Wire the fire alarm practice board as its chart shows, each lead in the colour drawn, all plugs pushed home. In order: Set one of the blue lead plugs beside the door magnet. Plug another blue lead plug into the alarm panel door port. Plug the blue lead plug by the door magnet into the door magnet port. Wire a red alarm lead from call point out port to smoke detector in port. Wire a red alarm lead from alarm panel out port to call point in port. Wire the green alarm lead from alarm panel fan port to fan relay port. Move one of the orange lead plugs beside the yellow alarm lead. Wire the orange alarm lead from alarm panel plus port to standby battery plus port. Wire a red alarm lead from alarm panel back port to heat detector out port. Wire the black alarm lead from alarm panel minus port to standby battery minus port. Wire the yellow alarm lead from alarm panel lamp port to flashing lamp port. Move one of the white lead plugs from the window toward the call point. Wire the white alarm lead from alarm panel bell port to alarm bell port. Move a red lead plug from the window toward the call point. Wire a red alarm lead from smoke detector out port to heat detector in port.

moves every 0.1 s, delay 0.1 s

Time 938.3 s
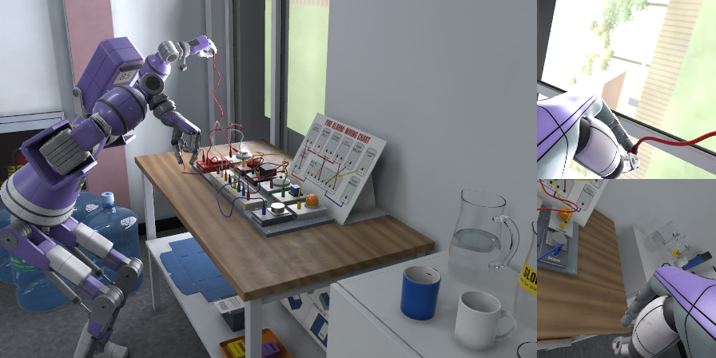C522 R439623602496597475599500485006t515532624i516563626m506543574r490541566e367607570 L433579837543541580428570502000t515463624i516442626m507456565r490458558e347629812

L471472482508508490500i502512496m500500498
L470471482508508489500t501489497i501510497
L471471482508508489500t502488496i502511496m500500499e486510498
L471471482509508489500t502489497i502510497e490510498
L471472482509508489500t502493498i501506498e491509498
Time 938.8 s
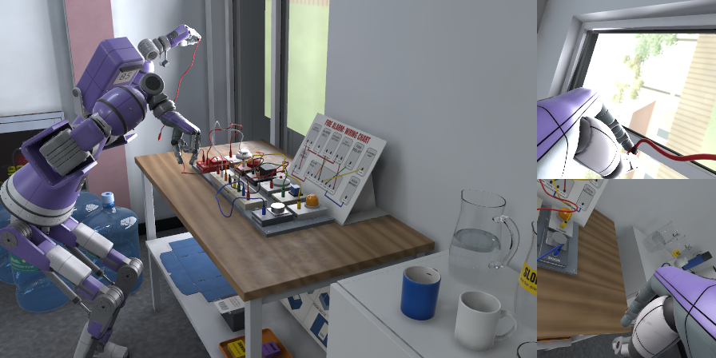C522 R439623602496597475599500485006t515532624i516563626m506543574r490541566e367607570 L418562827561519577445580523000t515463624i516443626m507455563r490457556e337633811

L474475484507507490500t501494498i500505498m500500501r500500501e494508499
L480481488505505492500m500501502r500501502
L488488493504503495500m500501503
Lt502494498r500501502
L499499500
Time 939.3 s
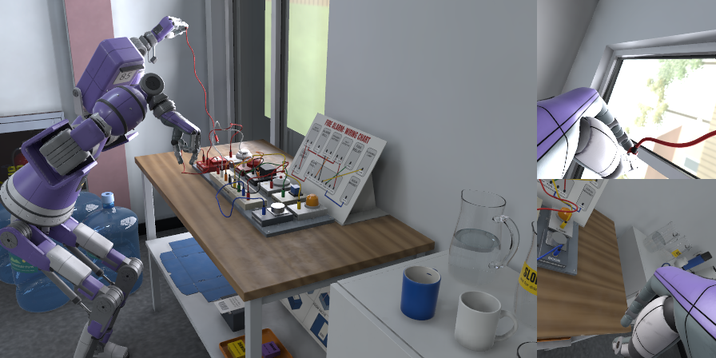C522 R439623602496597475599500485006t515532624i516563626m506543574r490541566e367607570 L408552820569502572459584537000t515464624i516442626m507456566r490458558e334636811

hold
L500500500
hold
hold
hold
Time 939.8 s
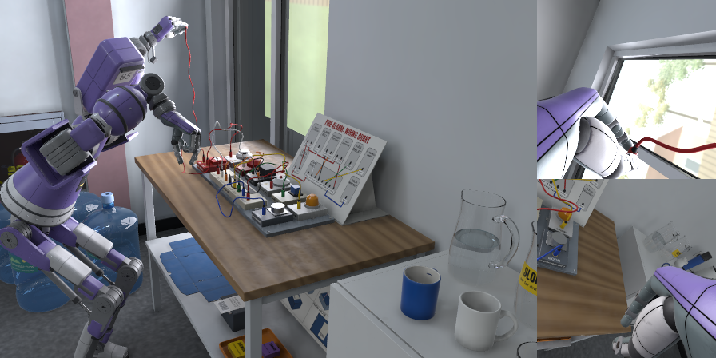C522 R439623602496597475599500485006t515532624i516563626m506543574r490541566e367607570 L408552820569502572459584537000t516464624i516442626m507456566r490458559e334636811

hold
L502500500500501500500 B499499501
L504500499 B499499502
L505499498 B498499503
L507500498500501500500 B497499505
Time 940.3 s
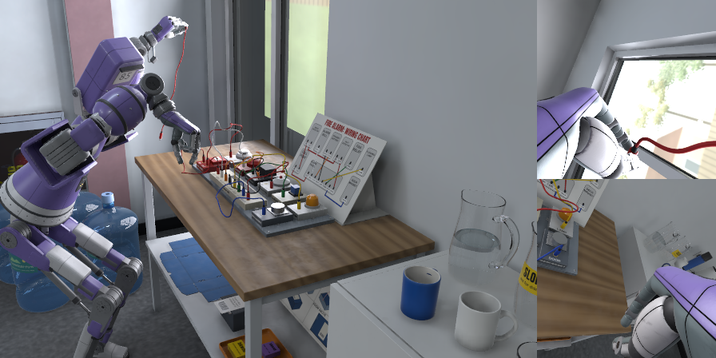C522 R439623602496597475599500485006t515532624i516563626m506543574r490541566e367607570 L408551820570502572460584537000t516464624i516442626m507456566r490458559e334636811

L509500499 B496498507
L511500498500502500500 B496497508
L514500496500502500500 B495496509
L516500496500502500500 B494496511
L518499496500502500500 B494496512
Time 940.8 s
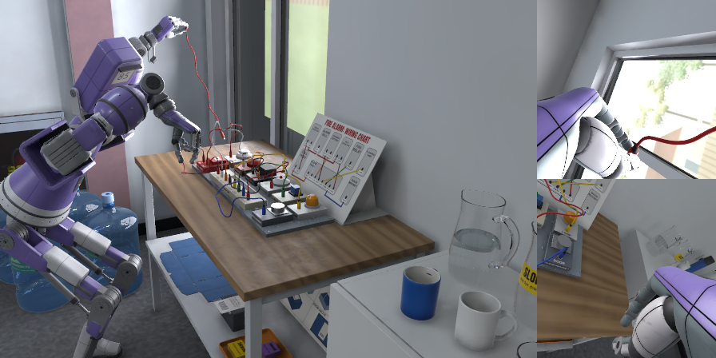C522 R439623605497597475599500488006t515532624i516563626m506543574r490541566e368607571 L408552820569502572459584537000t516464624i516442626m507456566r490458559e331635810

L519500496500503500500t500493498i501505499m500500501 B493496513
L522501495500503500500 B492495514
L523500494500503499500 B491494516
L525499493500504499500 B491494518
L527500493500504500500 B490494519
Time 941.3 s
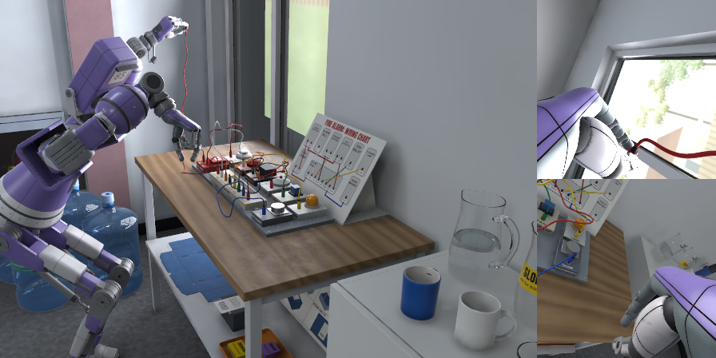C522 R439623609498597475600500493006t515532624i516563626m506543574r490541566e370607571 L408551820569502572460584537000t515463624i516442626m507456567r490458559e326632810

L529501493500504500500 B489493520
L529500493500504500500 B489493520
R500500499500499500500 L530499492500504500500 B489493521
L533500492500504500500 B488492522
L533500493500505500500 B488492522
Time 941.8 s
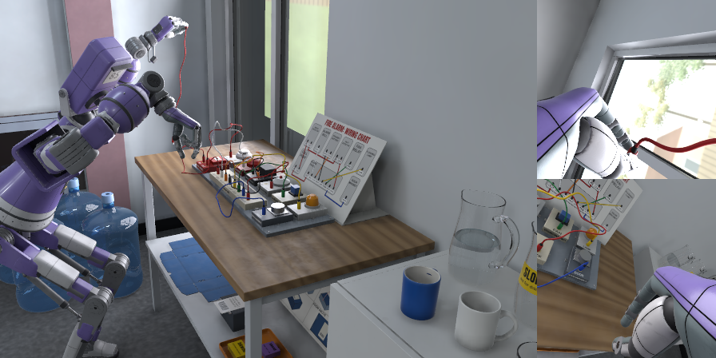C522 R439623615500597474600500502006t515532624i516563626m506543574r490541566e373607572 L408551820569502572459584537000t515463624i516442626m507456567r490458559e320628809

L534500491500505500500 B487492523
L534500491501504500500 B487492523
L536500492500505500500 B487492524
R500500500 L537500491500505500500 B487491525
L535499491500505499500 B487491525
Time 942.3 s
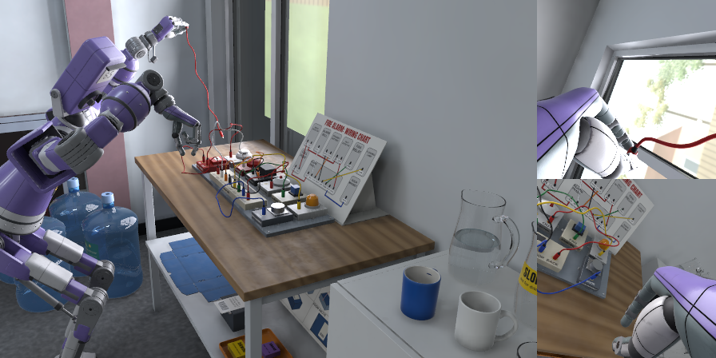C522 R438623622502597475600500510006t515532624i516563626m506543574r490541566e375607574 L408552821570502572459584537000t515463624i516442626m507456567r490458559e315625807

L536500491500505500500 B487491525
L536500491500505500500e525494498 B487491525
L536500491501505500500e524492498 B487492525
L536499490500505499500 B486492525
L535500491500505500500t502494499 B486491525
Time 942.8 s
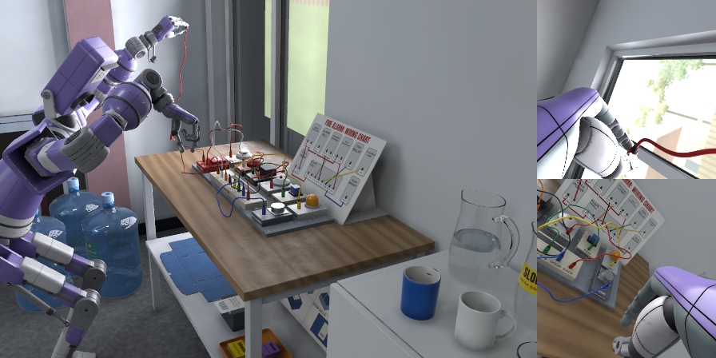C522 R436623629505597475598500519006t515532624i516563626m506543574r490541566e379607575 L408551821569502572459583537000t515463624i516442626m507456567r490458559e311622802

L535500492500505500500 B487491524
L535500491500505500500 B487492524
L535501492500505500500 B487492524
L533500493500504500500 B488492523
L532500492500504499500 B488492522
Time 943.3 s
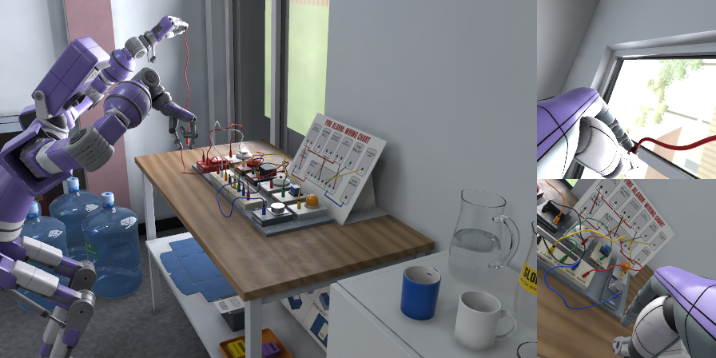C522 R433623636507597475596500528006t515532624i516563626m506543574r490541566e381607577 L408552821570502572459584537000t515463625i516442626m507456567r490458559e308619796

L532500492500504500500 B489493521
L530501493500504500500 B489493521
L527499493500504500500 B489493520
L527500494500504500500 B490493519
L525499494501503499500 B491494517
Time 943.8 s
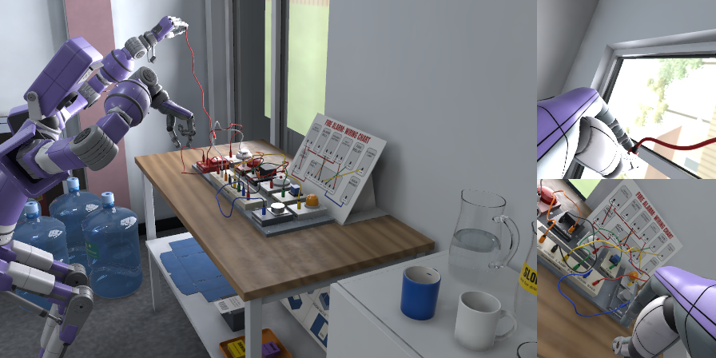C522 R430623642509597476593500536006t515532624i516563626m506543574r490541566e383607579 L407552821569502572459584536000t515463625i516442626m507456567r490458559e307617790

L525501495500503500500 B491494516
L522501495500503500500 B492495515
L519499495500503500500 B492495514
L518500496500503500500 B493496513
L516500497 B494496511
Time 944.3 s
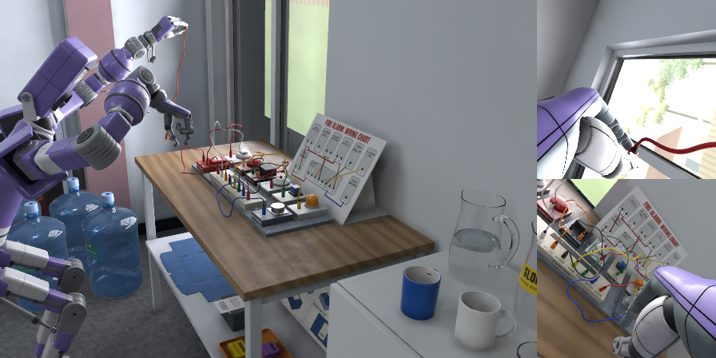C522 R428623646511597477591500541006t515532624i516563626m506543574r490541566e385607581 L407552821569502572459584537000t515463625i516442626m507456567r490458559e306615783

L514500497500502500500 B495497510
L512500497 B496497508
L510499498500501499500 B496498507
L508500499500501500500 B497498505
L505500499500501500500 B498499504
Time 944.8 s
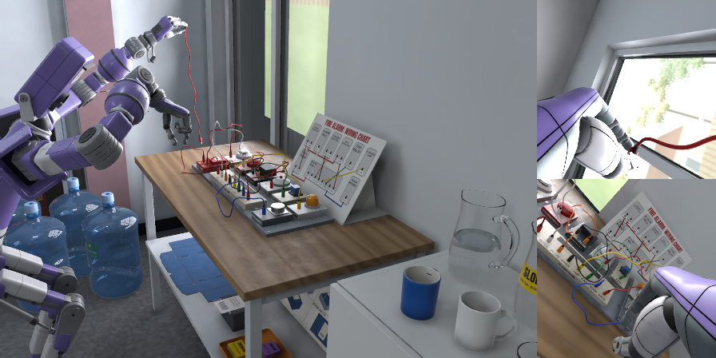C522 R427623649511597477590500544006t515532624i516563626m506543574r490541566e386607582 L407552821569502572459584537000t515463625i516442626m507456567r490458559e306613779

L502500499
hold
hold
hold
hold
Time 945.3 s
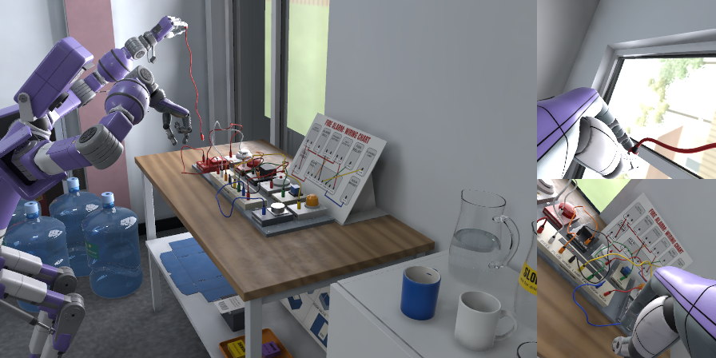C522 R427623649511597477589500545006t515532624i516563626m506543574r490541566e386607582 L407552822569502572459584537000t515463625i516442626m507456567r490458559e306613778

hold
hold
hold
hold
hold
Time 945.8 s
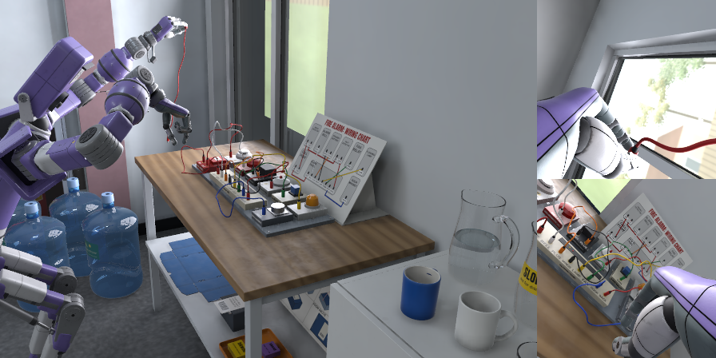C522 R427623649511597477589500545006t515532624i516563626m506543574r490541566e386607582 L407552821569502572459584537000t515463625i516442626m507456567r490458559e306613778

hold
hold
L502500494
L504500487500501500500
L508500477500502500500
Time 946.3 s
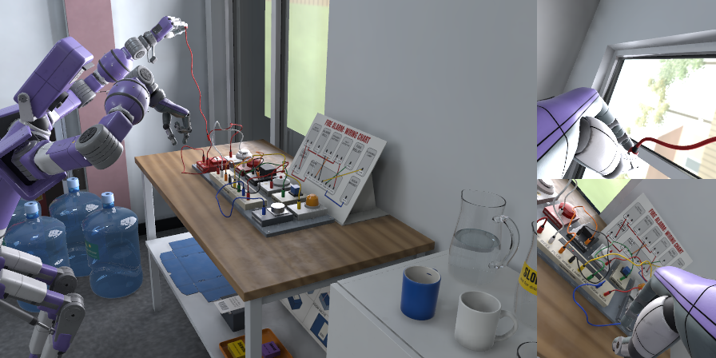C522 R427623649511597477589500545006t515532624i516563626m506543574r490541566e386607582 L407552821569502572459584537000t515463625i516442626m507456567r490458559e306613778

L511500468500503500500
L513500461500504500500
L513500458500504500500
L513500458500504500500
L514500457500504500500
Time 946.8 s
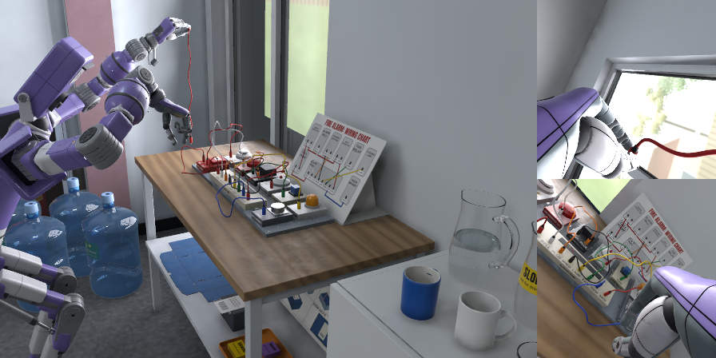C522 R427623649511597477589500545006t515532624i516563626m506543574r490541566e386607582 L414552801574502568462584539000t515463625i516442626m507456567r490458559e310617777

L514500457500504500500
L514500457500504500500e515500492
L514500457500504500500e515499491
L514499456500505500500e518499489
L514500457500505500500e519499488
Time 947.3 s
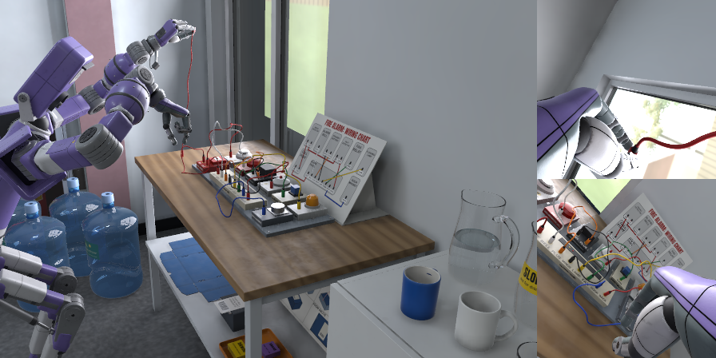C522 R427623649511597477589500545006t515532624i516563626m506543574r490541566e386607582 L422552777578502562465584542000t515463625i516442626m507456567r490458559e319619773

L514500456500504500500e518499487
L514500457500504500500
L513499457500504500500
L514500457500504500500
L514500456500504500500
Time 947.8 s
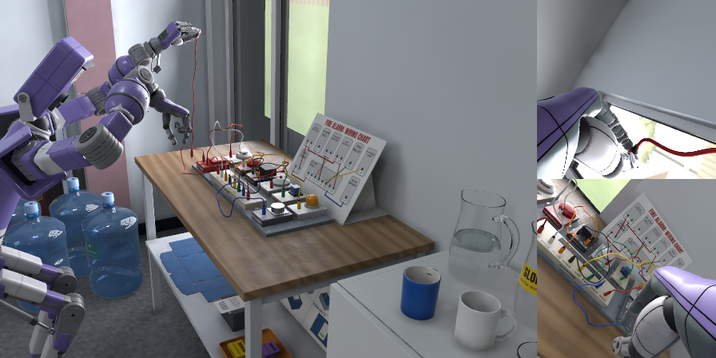C522 R427623649511597477589500545006t515532624i516563626m506543574r490541566e386607582 L428552756583502556468584544000t515463625i516442626m507456567r490458559e329618766

L514500457500504500500
L514500456500504500500e517495480
L514500457500504500500
L513500457501505500500
L514500456500505500500
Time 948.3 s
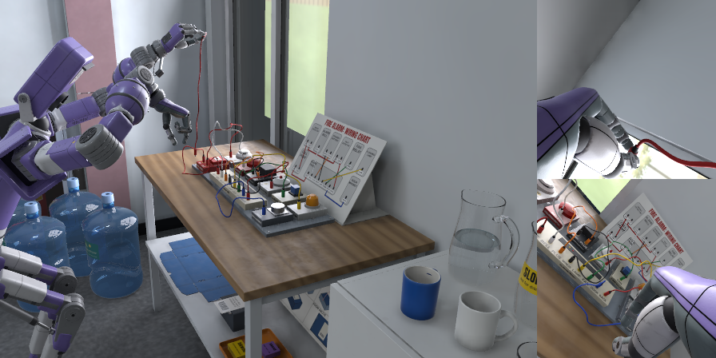C522 R427623649511597477589500545006t515532624i516563626m506543574r490541566e386607582 L437552730587502549472584547000t515463625i516442626m507456567r490458559e339616755

L514500456500504500500
L514500456500504500500
L514500456500504500500e514494471
L514500457500504500500e512494471
L513500457500504499500e510490471
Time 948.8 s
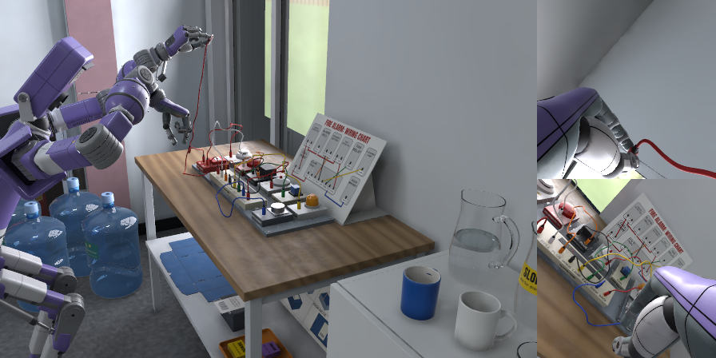C522 R427623649511597477589500545006t515532624i516563626m506543574r490541566e386607582 L445551707591502542475584549000t515463625i516442626m507456567r490458559e348615740

L513502458500504500500e505485475
L513503460500504500500e503482476
L508506470500504500500e501489486
L504517482500503500500t501494498e500499498
L499527498e497504514
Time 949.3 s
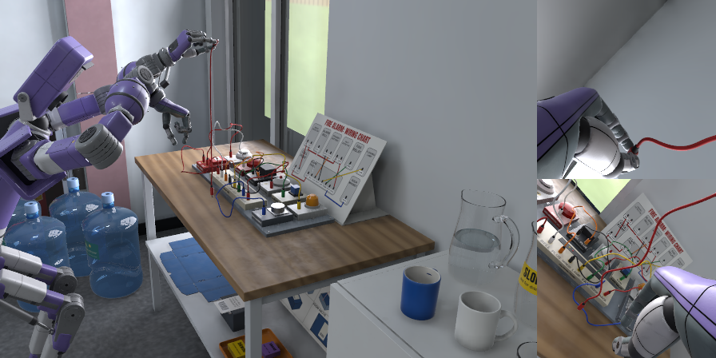C522 R427623649511597477589500545006t515532624i516563626m506543574r490541566e386607582 L451554687593502536479584551000t515463625i516442626m507456567r490458559e351608727

L495535510e495514526
L491539517t501493498i501507498m500500499e495523531
L489539520t501491497i501508497r500500499
L487538524t501490497i501509497m500499498r500499498
L483534528t501489496i501510497m500499498
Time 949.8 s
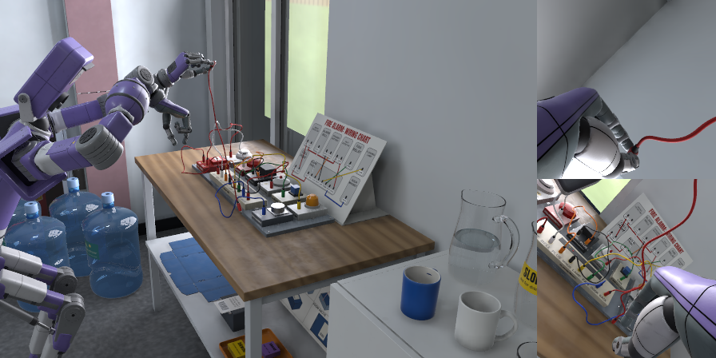C522 R427623649511597477589500545006t515532624i516563626m506543574r490541566e386607582 L447573693594501535480584551000t516463624i516442626m507456566r490458558e349617739

L478529532t501488496i501511497m500499497r500499498
L475527535i502512496
L474526537
L474526537
L473526537e465521534
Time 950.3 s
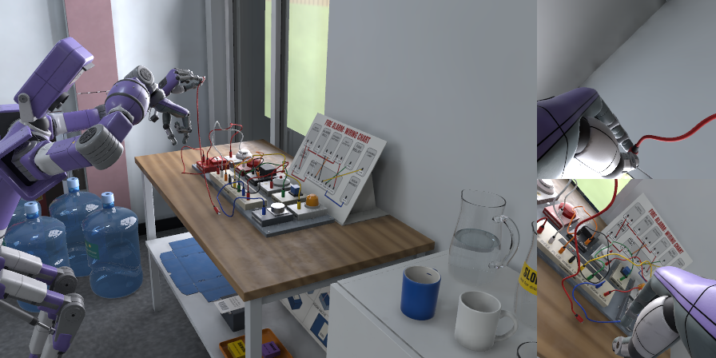C522 R427623649511597477589500545006t515532624i516563626m506543574r490541566e386607582 L434589711594502535480584551000t515462624i516442626m507455563r490457556e338631758

L473525537e463519530
L473525536e461519527
L474527537500499502500e459518525
L476528536499498504500e461513521
L478528533499497506500e463508518
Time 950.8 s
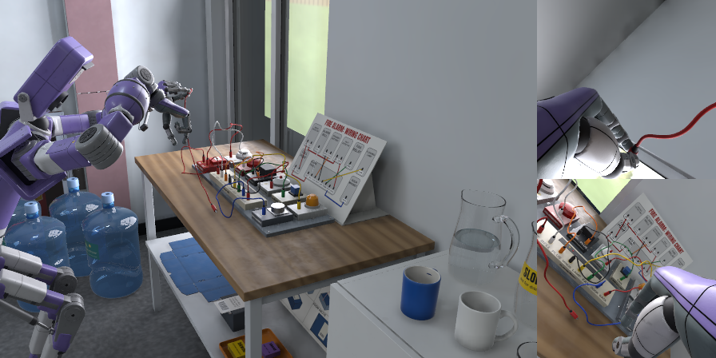C522 R427623649511597477589500545006t515532624i516563626m506543574r490541566e386607582 L420603730593503536478583550000t515462624i516442626m507455563r490457556e318642773

L486518520499497504500e477503510
Le493499503
Lt501490497i501510497
Lt501494498i501506498
Li501505498m500501501r500501501
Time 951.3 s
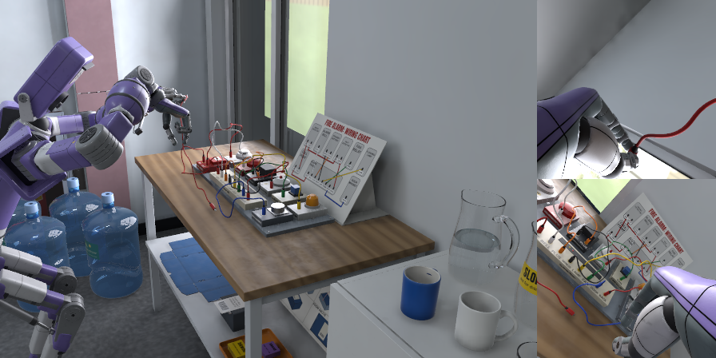C522 R427623649511597477589500545006t515532624i516563626m506543574r490541566e386607582 L415609737592508538472583549000t515463624i516442626m507455563r490457556e308644778

Lt501494498m499501502r500501502
Lm499501503r500501502
Lr500500502
hold
L499501502500500501500
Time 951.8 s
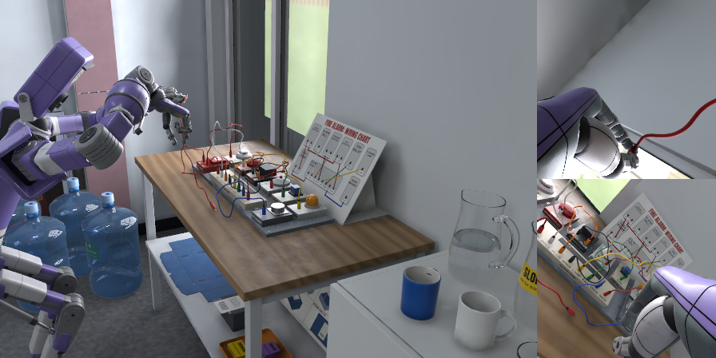C522 R427623649511597477589500545006t515532624i516563626m506543574r490541566e386607582 L415609737592508539472583549000t515463624i516441626m506456566r490458559e308644778

L492512512499498505500
L484525524498495509500
L480532531497493512500
L481534532497493512500
L481534532497493512500i501507498
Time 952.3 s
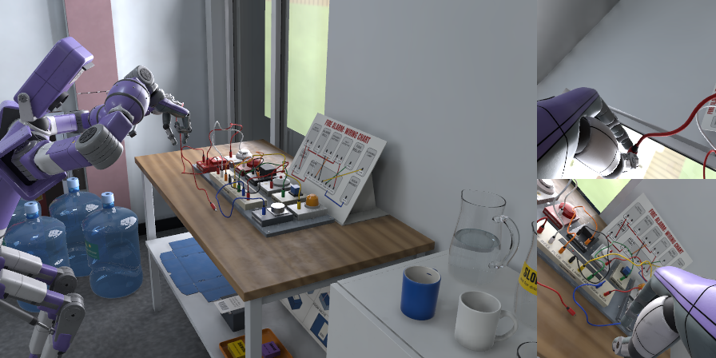C522 R427623649511597477589500545006t515532624i516563626m506543574r490541566e386607582 L410618746588519544460580544000t515463624i516441626m506456566r490458559e299644781

L481534531498493513500t500495498e470492506
L480533532498492513500t500494498
L481532532497492513500
L481534532497493513500i501506499
L481532531497493512500t501493498i501507498
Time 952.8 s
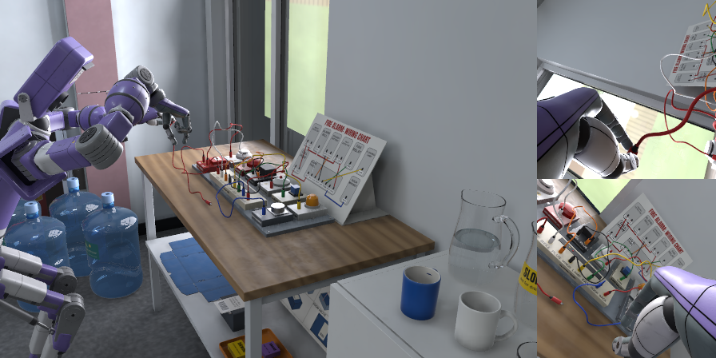C522 R427623649511597477589500545006t515532624i516563626m506543574r490541566e386607582 L398639765573542554435569533000t515463624i516442626m506456566r490458559e283641785

L481533531497493512500t501494498i501506498
L482534532497493513500
L483532530497493512500
L484530528497492512500
L487526522498492511500
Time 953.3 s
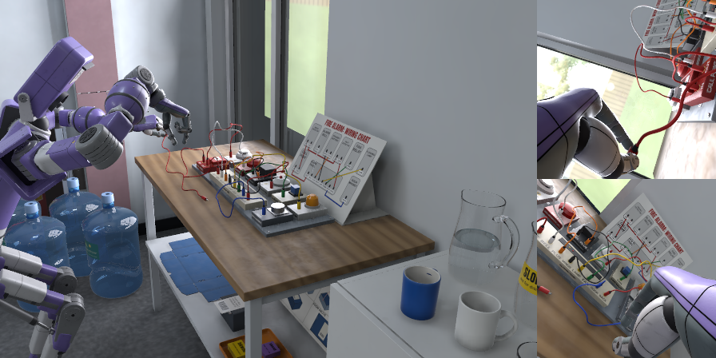C522 R427623649511597477589500545006t515532624i516563626m506543574r490541566e386607582 L387657782554560559418554520000t515463624i516442626m506456566r490458559e271639784

L491520516498492510500e504496500
L496515510498491509500
L499511505498490508500
L500510503499490508500
L501509503499491508500
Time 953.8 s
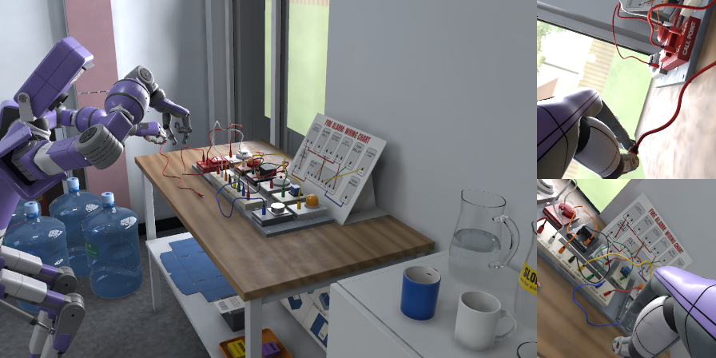C522 R427623649511597477589500545006t515532624i516563626m506543574r490541566e386607582 L383667788533569564408540504000t515463624i516442626m506456566r490458559e273639785

L501509503499491508500
L501509503499491508500
L501509503499491508500
L501510503499490507500
L501510503499490507500
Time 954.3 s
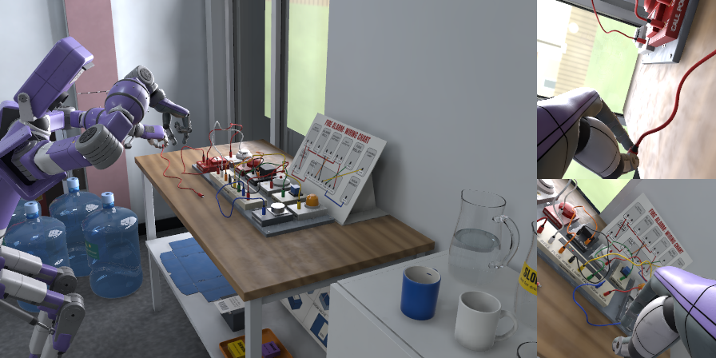C522 R427623649511597477589500545006t515532624i516563626m506543574r490541566e386607582 L383672790512574566404526488000t515463624i516442626m506456566r490458559e283640785

L500510503499491508500
L500509503499491508500
L501509503499491507500
L501510503499491507500
L501510504499491508500
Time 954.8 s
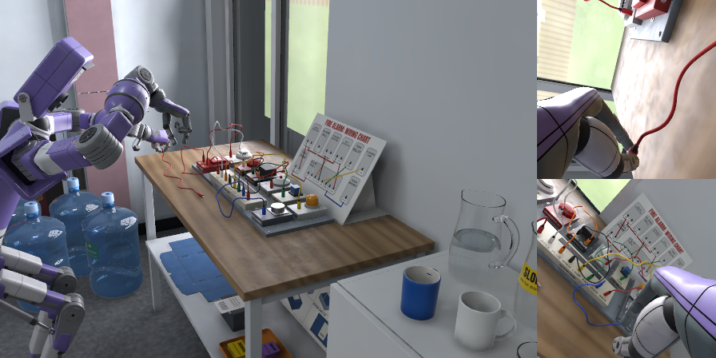C522 R427623649511597477589500545006t515532624i516563626m506543574r490541566e386607582 L382678792490575565405513471000t515463624i516442626m506456566r490458559e293642783

L501510504499491507500
L501510503499492506500e518499495
L500511502499493505500
L500510502499495504500
L500510501
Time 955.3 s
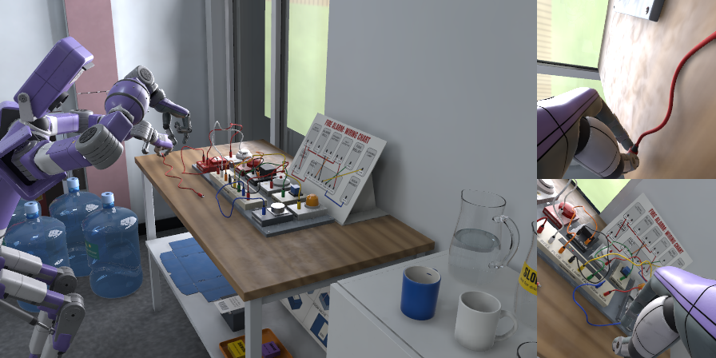C522 R427623649511597477589500545006t515532624i516563626m506543574r490541566e386607582 L382683793472575560410501457000t515463624i516442626m506456566r490458559e302643781

L500507500
L500504500
hold
hold
Lt500497499i500503499
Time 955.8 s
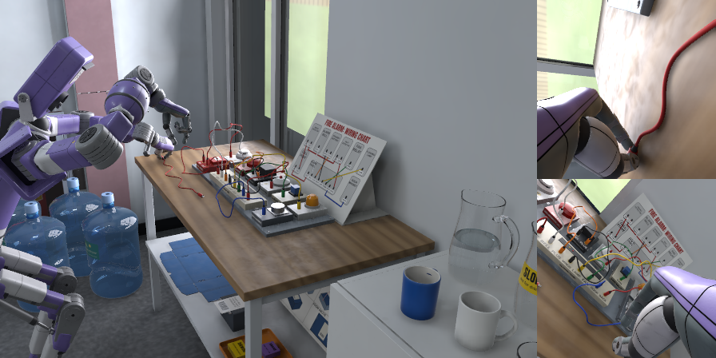C522 R427623649511597477589500545006t515532624i516563626m506543574r490541566e386607582 L382686794470574560410500456000t515463624i516442626m506456566r490458559e303644780

Lt500499500i500501500
Lt500501500i500499500
Lt500501500i500498500
Lt501502500i500498500
Lt501503500i500497500
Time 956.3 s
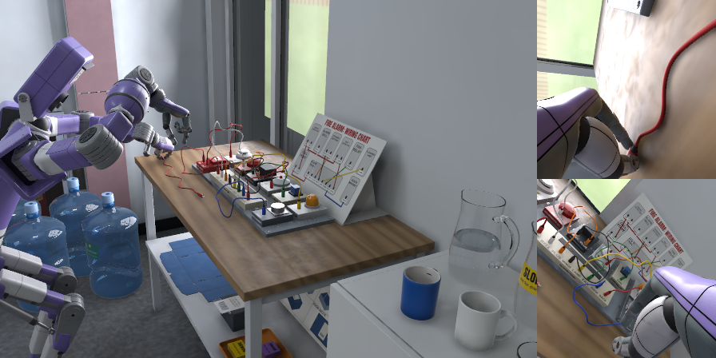C522 R427623649511597477589500545006t515532624i516563626m506543574r490541566e386607582 L382686793470574560410500456002t515465624i516440626m506456566r490458559e303644780

hold
Lt500501500
L500499500
L500497500
L500493500m500500502r500501502
R500501501 L500488500t499501500i499500500m500502504r500501504
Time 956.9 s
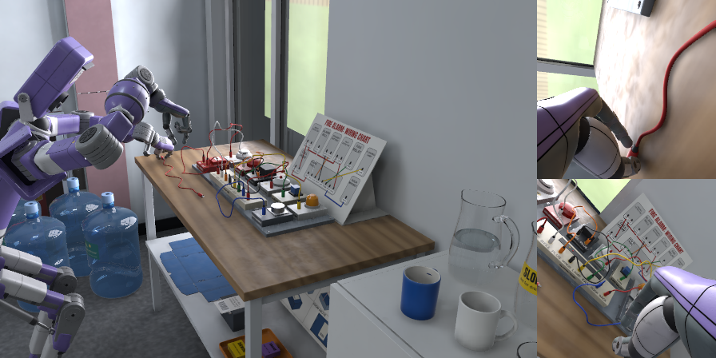C522 R427623649511597477589500545006t515532624i516563626m506543574r490541566e386607582 L382685794471574560410500456005t516467624i516437626m506456566r490458559e303644780

R501505505498500499500 L499486500m500501504r500501505
R502512512496499497500 L499486500501500501500m500501504r500501504
R503521522493498496500 L500487500r500501503
R505530531491497494500 L501492499502500501500m500500502
R506537538489496493500 L501496500502500501500m500499502
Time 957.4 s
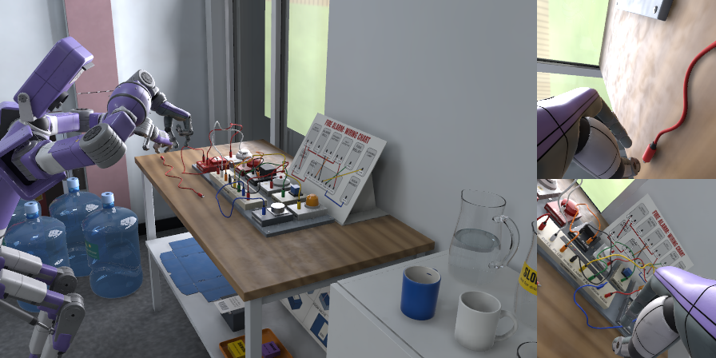C522 R428627654515595472589500546006t515532624i516563626m506543574r490541566e388607586 L381678793470574561410500456005t515468624i515437626m506458572r490460565e304641780

R506540541487496492500e516501541 L500498500503500501500
R506541542487497491500 L500498500503500501500
R506540540487496491500 L500499500503500502500
R505538538486496491500 L500499500503500502500m500500501
R505536535486496491500 L500499499503500502500
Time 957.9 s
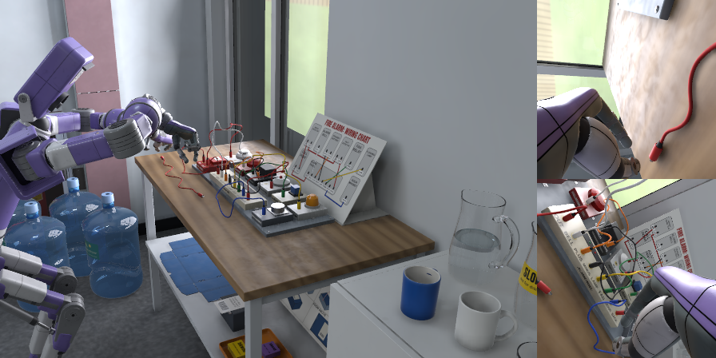C522 R432648674531582452585498552006t515532624i516563626m506543574r490541566e397609609 L382677794468570564410500456006t515468624i515437626m506457574r490460566e305641780

R504534533485495490500e503510550 L500499500504501502500
R504532528485495490500e500510545 L501500500504501502500
R503532524485495490500e498512543 L501501499505500502500
R502534518488496492500 L500503499506500503500
R502534513491497494500 L500504499508501504500
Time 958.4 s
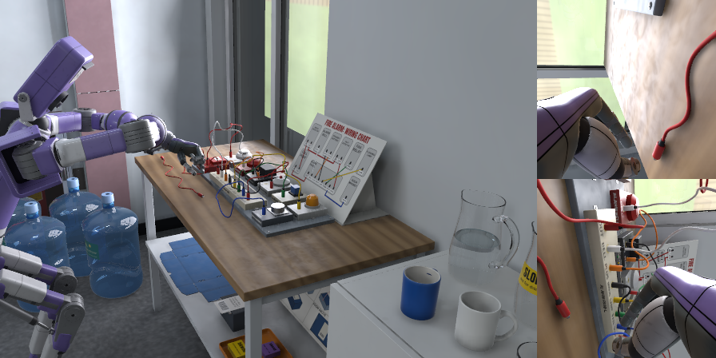C522 R434663689546563437581499558006t515532624i516563626m506543574r490541566e398615634 L382676794467565569410500457006t515468624i515437626m506457574r490460566e307641779

R501529507495498496500 L500504500509501504500e506499497
R500522502497499498500 L500506500508500504500
R500513500 L501505499506500503500
R500506500 L500504499504500502500
L500501500
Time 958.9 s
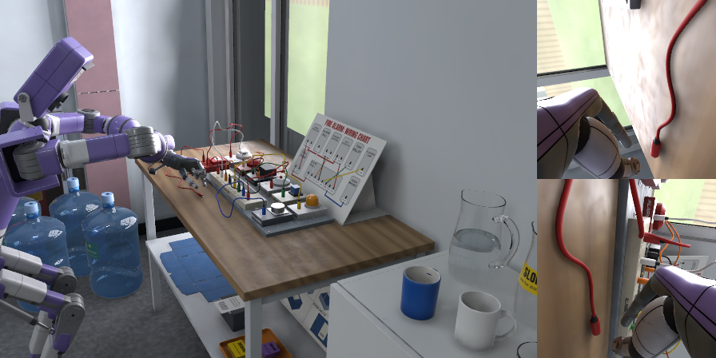C522 R435678693553550431579500561006t515532624i516563626m506543574r490541566e397623643 L382678794463551578410500457006t515468624i515437626m506457574r490460566e310642778

hold
hold
hold
R500503500 L500503500
R499508500 L500507500
R499513501 L500512500
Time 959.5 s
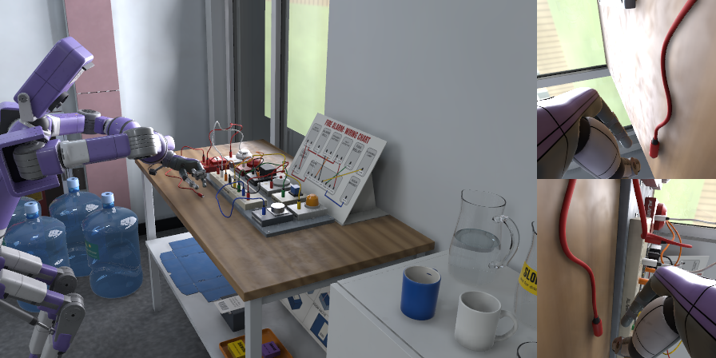C522 R435679693553550432579500561006t515532624i516563626m506543574r490541566e397624643 L382679794463550578410500457006t515468624i515437626m506457574r490460566e311643777

R499515501 L500515500
R499514501 L500515500
R499512500 L500512500
R500508500 L500507500
R500504500 L500504500
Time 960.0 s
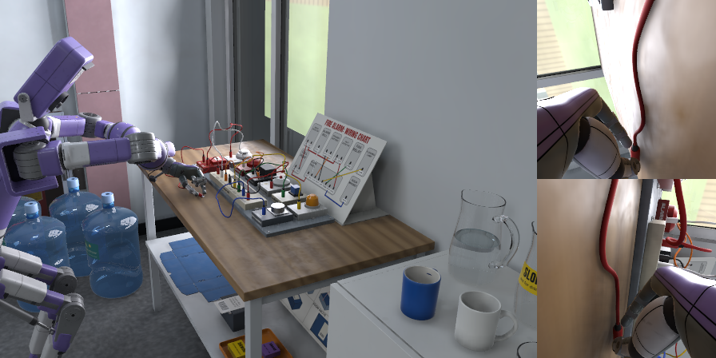C522 R434686694553550431579500561006t515532624i516563626m506543574r490541566e397628644 L382686794463550578410500457006t515468624i515437626m506457574r490460566e311646777

R500502500500499500500
hold
Ri500499499 Li500501499
R500501500500500500500
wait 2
Rt500504500i500497500 Lt500496500i500504500
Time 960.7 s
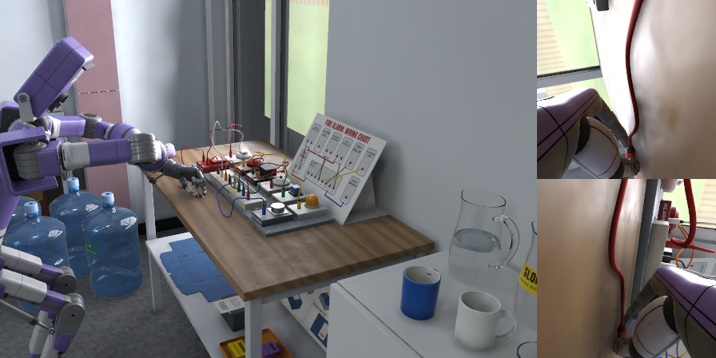C522 R435687694554550432579500562006t515532624i515562625m506543574r490541566e397629644 L382687794463550578410500457006t515468624i515438625m506457575r490460566e311647777

hold
Rt500505500i500496500 Lt500496500i500504500
R500501500t501504500i501495500 Lt501496500i501505500
Rt501504500i501495500 Lt500499499i500503499
Rt501502499i501497499 Lt501495498i501507497m500500498r500500499
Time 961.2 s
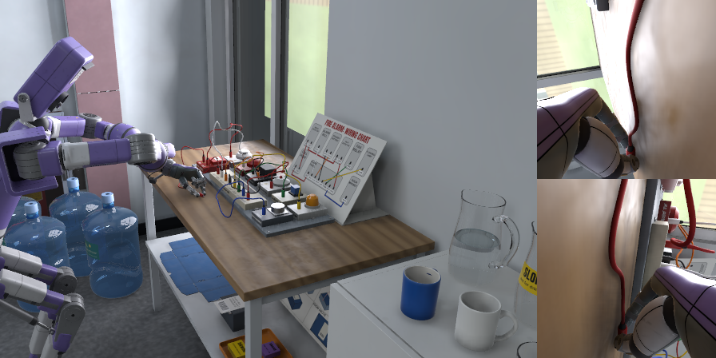C522 R434687694554550432579500562001t515536625i515561626m506543574r490541566e397629644 L382687794463550578410500457001t515465624i515440626m506457575r490460566e311647777

Rt501506498i501493497m500500498r500500499 Lt501491497i502510496m500500497r500500497
Rt501510496i502489495m500500497r500500497 Lt501494498i501505498m500500497
Rt501511496i502488496m500500497 L500501500t501496499i501503499m500500497r500500497
Rm500500497r500500497 Lt501495499i501505499m500500497r500500497
Rm500500497r500500497 Li501504499m500500497
